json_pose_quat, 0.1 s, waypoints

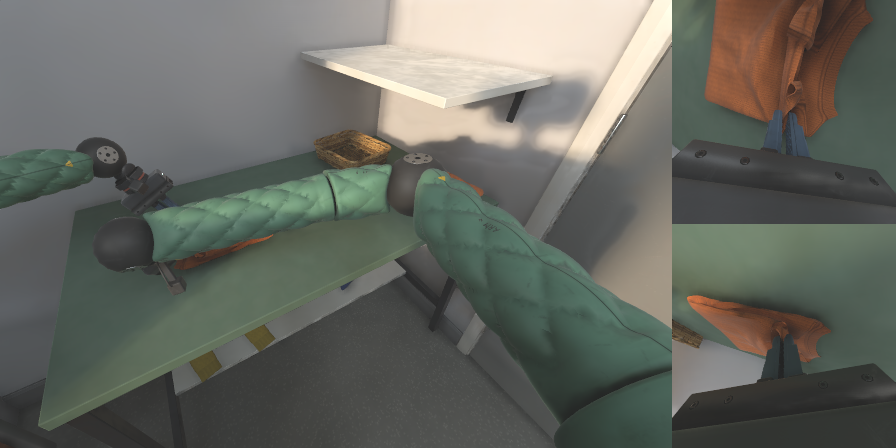R 596 370 45, 68 5 -73, -55 69 -46, 3. L 717 458 46, 13 -48 -87, -55 69 -47, 7. Base. Head 3 39. Camera 146 13 510, 77 3 -64, 5 -100 1
{"right": {"position": [0.596, 0.370, 0.045], "rotation": [0.345, -0.372, 0.853, -0.122], "gripper": 0.003}, "left": {"position": [0.717, 0.458, 0.046], "rotation": [0.013, 0.295, -0.920, 0.258], "gripper": 0.007}, "base": [0.000, 0.000, 0.000], "head": [0.050, 0.681]}

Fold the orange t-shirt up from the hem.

{"right": {"position": [0.594, 0.372, 0.040], "rotation": [0.344, -0.371, 0.854, -0.119], "gripper": 0.000}, "left": {"position": [0.716, 0.459, 0.042], "rotation": [0.012, 0.294, -0.919, 0.261], "gripper": 0.008}}
